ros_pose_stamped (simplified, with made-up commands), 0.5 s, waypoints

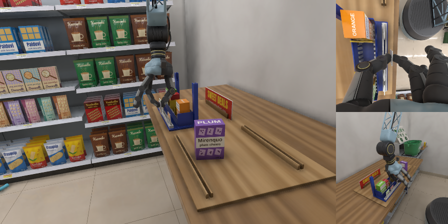R 621 243 890, -19 -25 -95, -94 32 10, 0, tips 0 -12 175, 30 94 176, 0 8 177, -30 97 175. Camera 303 -426 1126, 44 83 -36, 87 -49 -7
pose: {position: {x: 0.6208, y: 0.2434, z: 0.8897}, orientation: {x: 0.581, y: -0.798, z: 0.046, w: 0.150}}
gripper: {position: 0.0000}
thumb: {thumb_x: 0.0000, thumb_y: -0.0121, thumb_z: 0.1751}
index: {index_x: 0.0303, index_y: 0.0941, index_z: 0.1765}
middle: {middle_x: 0.0000, middle_y: 0.0075, middle_z: 0.1774}
ring: {ring_x: -0.0303, ring_y: 0.0972, ring_z: 0.1753}

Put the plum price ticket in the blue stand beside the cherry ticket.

pose: {position: {x: 0.6358, y: 0.2388, z: 0.8840}, orientation: {x: 0.582, y: -0.797, z: 0.041, w: 0.153}}
thumb: {thumb_x: 0.0000, thumb_y: 0.0076, thumb_z: 0.1654}
index: {index_x: 0.0303, index_y: 0.0942, index_z: 0.1767}
middle: {middle_x: 0.0000, middle_y: -0.0224, middle_z: 0.1605}
ring: {ring_x: -0.0303, ring_y: 0.0940, ring_z: 0.1760}
